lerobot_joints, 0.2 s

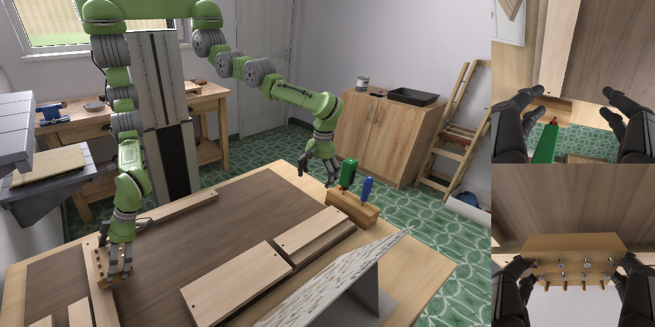R joints 13 6 53 28 5 -100 20, 550 -416 85, -2 -44 -90, 100 -1 -2, 113, tips 19 -64 147, 18 65 147, -18 65 147, -18 -64 148. L joints 5 66 10 11 32 -104 39, 710 254 198, 0 0 -100, -98 -21 0, 89, tips 18 52 147, 18 -52 147, -18 -52 147, -18 52 147. Torso joints 800. Base. Camera 1173 -372 700, -70 49 -52, 58 82 -1
{"right_j1.pos": 12.8, "right_j2.pos": 5.8, "right_j3.pos": 53.2, "right_j4.pos": 28.4, "right_j5.pos": 4.6, "right_j6.pos": -99.6, "right_j7.pos": 20.3, "right_grip.pos": 90, "right_thumb_x.pos": 18.5, "right_thumb_y.pos": -64.0, "right_thumb_z.pos": 147.1, "right_index_x.pos": 18.4, "right_index_y.pos": 65.1, "right_index_z.pos": 146.5, "right_middle_x.pos": -18.4, "right_middle_y.pos": 64.9, "right_middle_z.pos": 146.6, "right_ring_x.pos": -18.4, "right_ring_y.pos": -63.5, "right_ring_z.pos": 147.5, "left_j1.pos": 5.1, "left_j2.pos": 65.6, "left_j3.pos": 9.6, "left_j4.pos": 11.1, "left_j5.pos": 32.3, "left_j6.pos": -103.6, "left_j7.pos": 39.2, "left_grip.pos": 70, "left_thumb_x.pos": 18.4, "left_thumb_y.pos": 52.4, "left_thumb_z.pos": 146.9, "left_index_x.pos": 18.4, "left_index_y.pos": -52.1, "left_index_z.pos": 146.7, "left_middle_x.pos": -18.4, "left_middle_y.pos": -52.4, "left_middle_z.pos": 146.8, "left_ring_x.pos": -18.4, "left_ring_y.pos": 52.2, "left_ring_z.pos": 146.7, "t1.pos": 800.2, "forward.pos": 0.0, "left.pos": 0.0, "turn_left.pos": 0.0}

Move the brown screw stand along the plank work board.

{"right_j1.pos": 6.1, "right_j2.pos": 9.5, "right_j3.pos": 51.6, "right_j4.pos": 24.9, "right_j5.pos": 6.2, "right_j6.pos": -101.7, "right_j7.pos": 27.8, "right_grip.pos": 78, "right_thumb_x.pos": 18.4, "right_thumb_y.pos": -12.9, "right_thumb_z.pos": 143.9, "right_index_x.pos": 18.4, "right_index_y.pos": -12.4, "right_index_z.pos": 130.4, "right_middle_x.pos": -18.4, "right_middle_y.pos": -12.6, "right_middle_z.pos": 129.5, "right_ring_x.pos": -18.4, "right_ring_y.pos": 12.2, "right_ring_z.pos": 131.0, "left_j1.pos": 5.2, "left_j2.pos": 65.4, "left_j3.pos": 9.8, "left_j4.pos": 11.0, "left_j5.pos": 32.4, "left_j6.pos": -103.7, "left_j7.pos": 39.2, "left_grip.pos": 71, "left_thumb_x.pos": 18.4, "left_thumb_y.pos": 52.6, "left_thumb_z.pos": 146.9, "left_index_x.pos": 18.4, "left_index_y.pos": -52.5, "left_index_z.pos": 146.7, "left_middle_x.pos": -18.4, "left_middle_y.pos": -52.0, "left_middle_z.pos": 146.6, "left_ring_x.pos": -18.4, "left_ring_y.pos": 52.5, "left_ring_z.pos": 146.7, "t1.pos": 800.3, "forward.pos": 0.0, "left.pos": 0.0, "turn_left.pos": 0.0}
